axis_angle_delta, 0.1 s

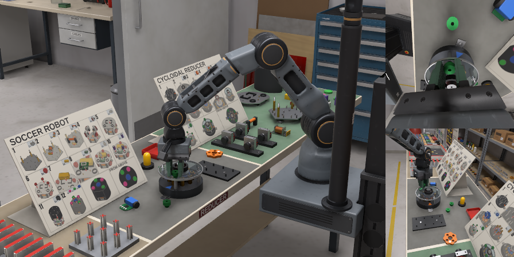R 411 316 92, 0 0 -100, 91 42 0, 22. Base. Camera -544 1677 899, 51 -78 -37, -84 -54 -2

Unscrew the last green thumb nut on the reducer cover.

position: 0.0 0.0 0.1; rotation: 0.00 0.00 1.00 29.0; gripper: 1.8
base: 0.0 0.0 0.0
